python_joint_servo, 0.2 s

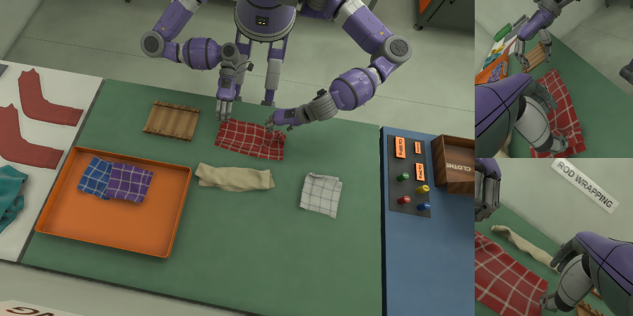R joints 73 42 -86 139 -18 -94 83, 440 -66 81, 48 2 -88, 87 5 48, 48, tips 15 15 124, 21 79 125, 4 79 125, -13 79 122. L joints 101 57 -84 105 108 -59 -54, 452 144 77, 0 0 -100, 3 100 0, 49, tips 15 -15 125, 21 -78 125, 4 -79 125, -13 -79 122. Torso joints 401. Base. Camera 972 54 971, -38 -5 -93, -18 98 2
right.servo_j([1.278, 0.726, -1.501, 2.424, -0.322, -1.633, 1.455])
right.gripper.move(0.048)
right.move_thumb(0.015, 0.015, 0.124)
right.move_index(0.021, 0.079, 0.125)
right.move_middle(0.004, 0.079, 0.125)
right.move_ring(-0.013, 0.079, 0.122)
left.servo_j([1.764, 1.003, -1.468, 1.833, 1.882, -1.026, -0.936])
left.gripper.move(0.049)
left.move_thumb(0.015, -0.015, 0.125)
left.move_index(0.021, -0.078, 0.125)
left.move_middle(0.004, -0.079, 0.125)
left.move_ring(-0.013, -0.079, 0.122)
torso.move(0.401)
base.move(0.000, 0.000, 0.000)

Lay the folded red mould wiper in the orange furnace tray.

right.servo_j([1.358, 0.796, -1.454, 2.401, -0.130, -1.449, 1.408])
right.gripper.move(0.049)
left.servo_j([1.778, 0.983, -1.465, 1.845, 1.873, -1.031, -0.905])
left.move_thumb(0.015, -0.014, 0.125)
left.move_ring(-0.013, -0.080, 0.122)
torso.move(0.400)
